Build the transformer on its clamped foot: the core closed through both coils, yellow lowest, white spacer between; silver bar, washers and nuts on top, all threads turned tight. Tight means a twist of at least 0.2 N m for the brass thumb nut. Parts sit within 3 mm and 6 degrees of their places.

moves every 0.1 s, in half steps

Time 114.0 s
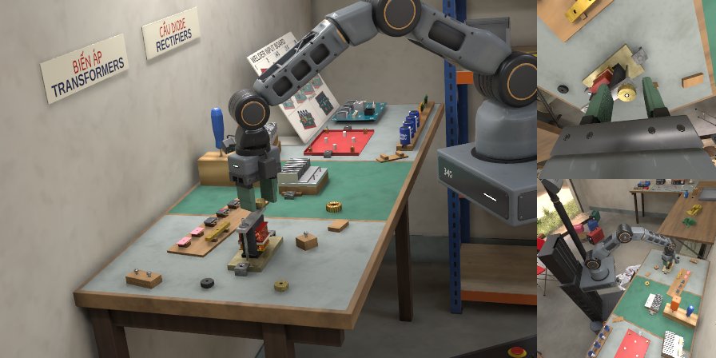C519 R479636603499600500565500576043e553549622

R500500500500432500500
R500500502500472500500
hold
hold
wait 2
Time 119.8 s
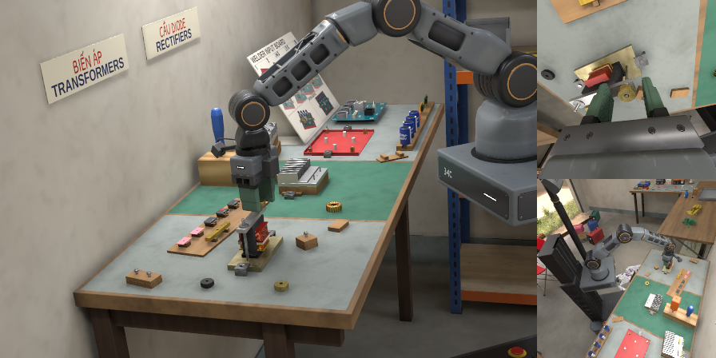C519 R479636603499600500550501587042e553549622

hold
hold
hold
hold
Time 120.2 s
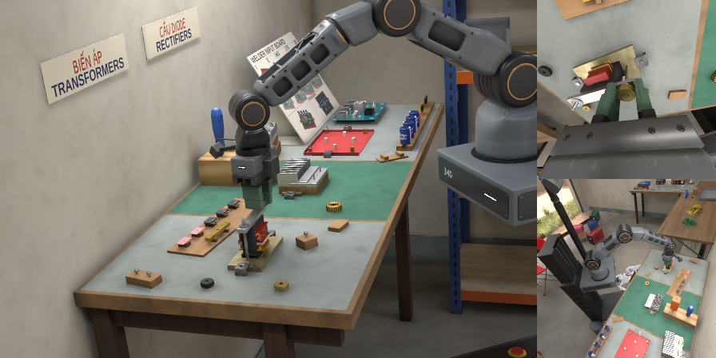C519 R479636603499600500548501588027e553549622

R500500500500546500500
R500500500500592500490
R500500500498614500500
R500500500498614500500
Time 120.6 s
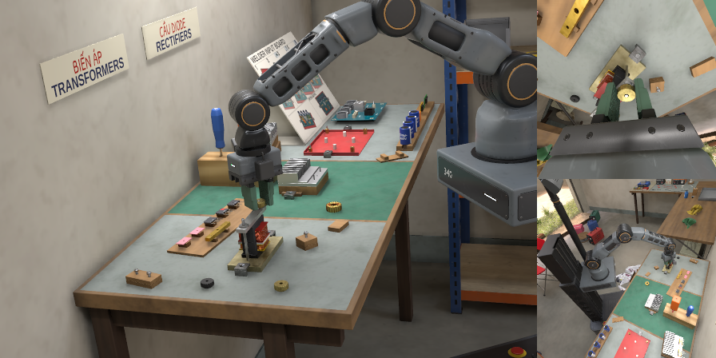C519 R479636603499600500591501542026e553549622

R500500500498614500500
R500500500498614500500
R500498500498616500500
R500498500498614500500
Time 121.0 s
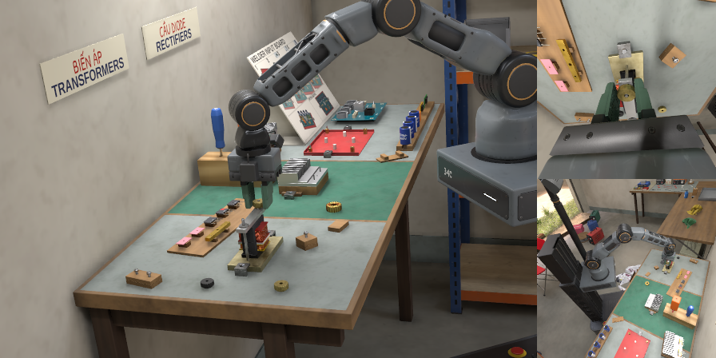C519 R479636603499600500592501462026e553549622

R498498498498614500500
R498498498498614500500
R498498500498614500500
R498498500498614500500
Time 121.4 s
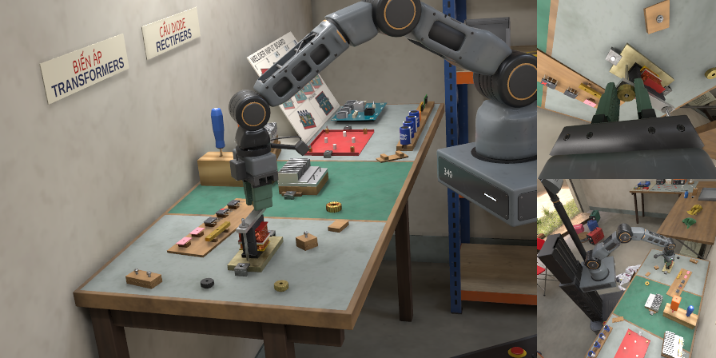C519 R479636603499600500535501406026e553549622

R498498500498614500500
R498498500498616500500
R498498500498616500500
R498498500498614502500
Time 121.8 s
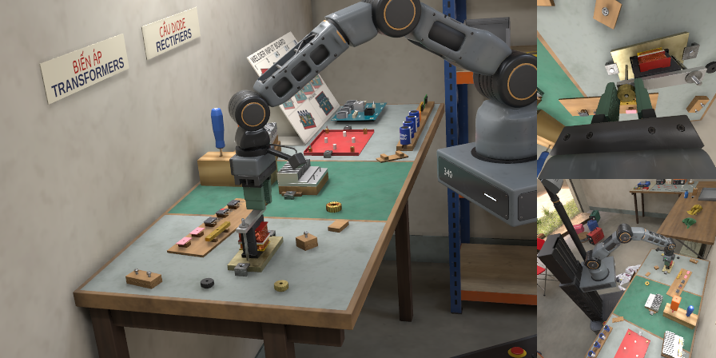C519 R479636603499600501454500411026e553549622

R498498500498614502500
R498498500498614502500
R498498500498614502500
R498498500498614502500
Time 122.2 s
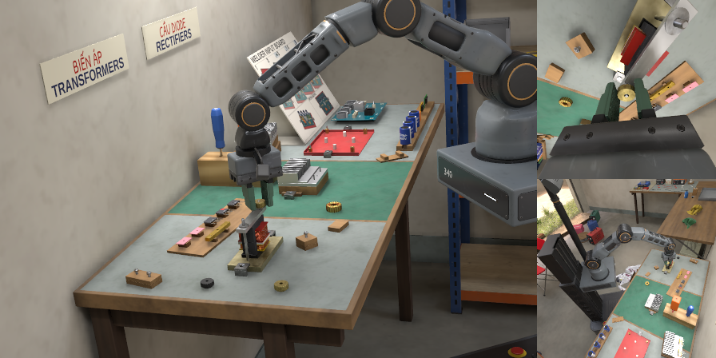C519 R479636603499600501403499474026e553549622

R498498500496614503500
R498498500496616503500
R500498500498616500500
R500498500498608500522
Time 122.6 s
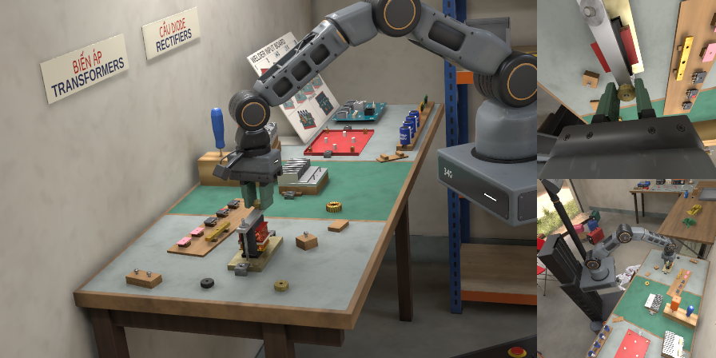C519 R479636603499600500416499554026e553549622

R500498500500570500500
R500500500500524500500
R500500500500462500500
R500500500500414500500
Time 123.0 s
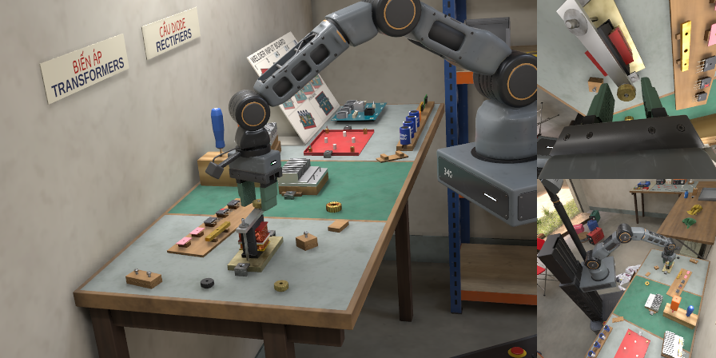C519 R479636603499600500416499555048e553549622

R500500500502390500500
R500500500502384500500
R500502500502384500500
R500500500502386500500
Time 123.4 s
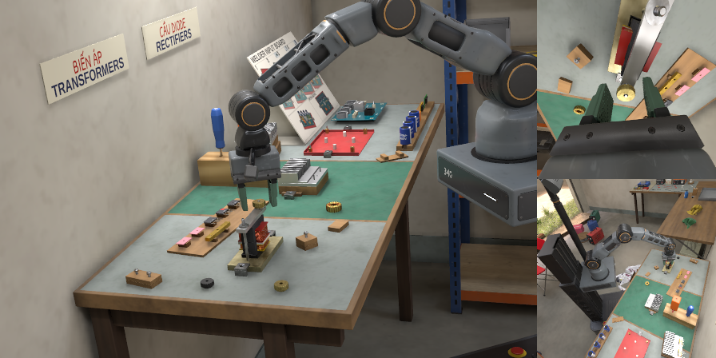C519 R479636603499600500403499475048e553549622

R500500500502386500500
R500500500500384500500
R500500500500384500500
R500500502502386500500
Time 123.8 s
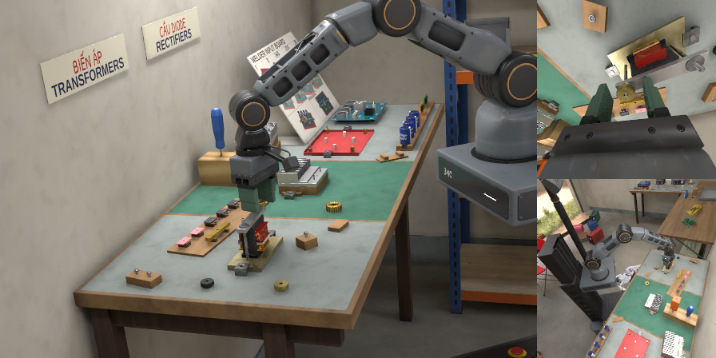C519 R479636603498600500453499411048e553549622

R500500500502386500500
R500500500502384500500
R500500500502384500500
R500500500502386500500
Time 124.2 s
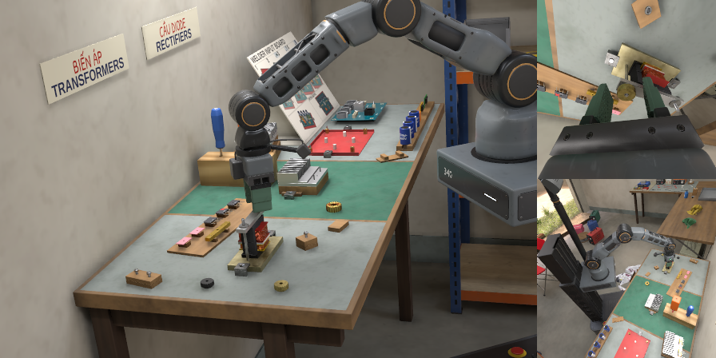C519 R479636603499600500535501406048e553549622

R500500500502386500500
R500500500502386500500
R500500500502386500500
R500500500502384500471
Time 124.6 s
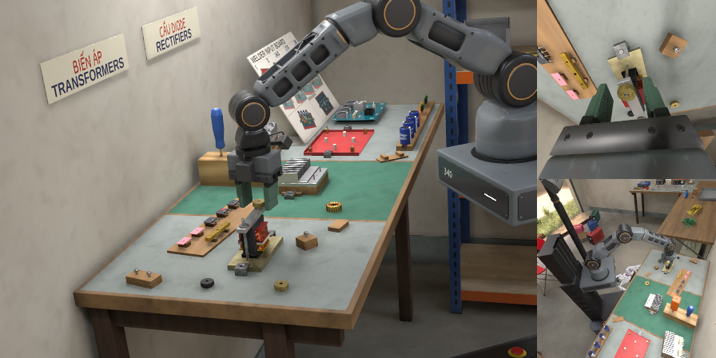C519 R479636603499600500593501462048e553549622

R500500500500384500500
R500498500500392500500
R500498500500432500500
R500500500502474500500
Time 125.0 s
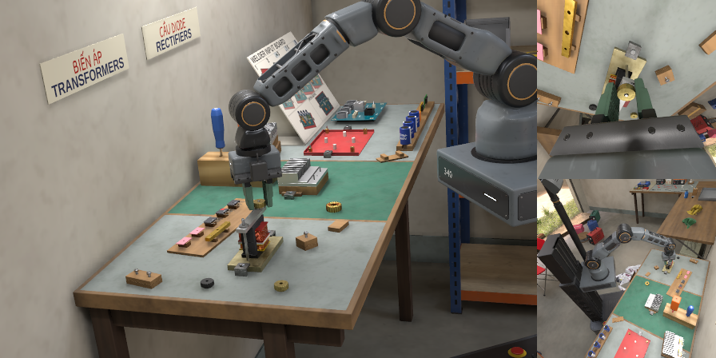C519 R479636603499600500597501523027e553549622

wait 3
R498500500500502500490
hold
hold
R498500500498544500500
R498500500498588500500
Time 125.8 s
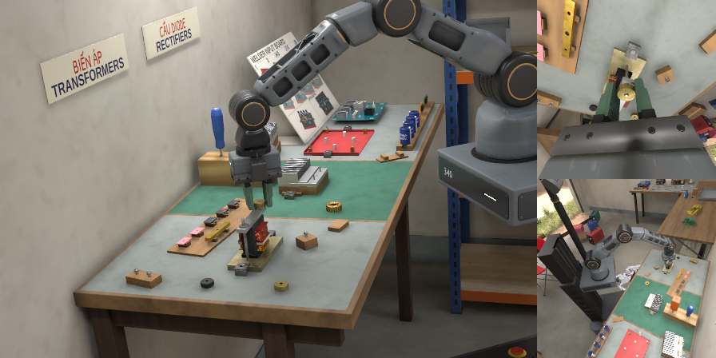C519 R479636603499600500599501513026e553549622

R498500500498608500500
R500500500498608500500
R500500500498610500500
R500500500498610500500
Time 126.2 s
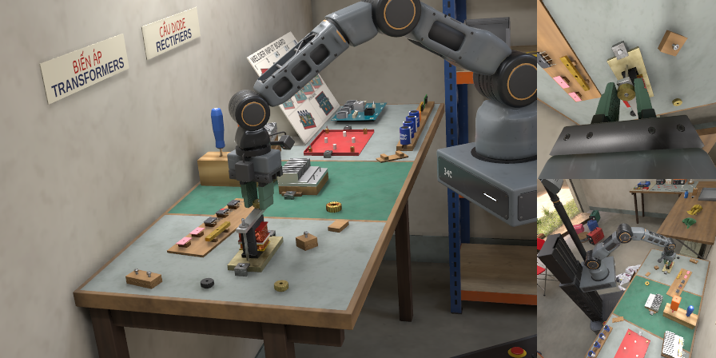C519 R479636603499600500580501439026e553549622

R500500500498608500500
R500500500498608500500
R500500500498608500500
R500500500498608500500
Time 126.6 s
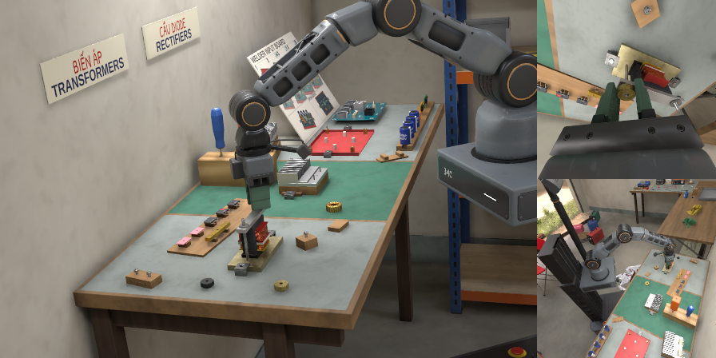C519 R479636603499600500523501403026e553549622

R500500500498608500500
R500500500498608500500
R500500500498606500500
R500500500496606501500
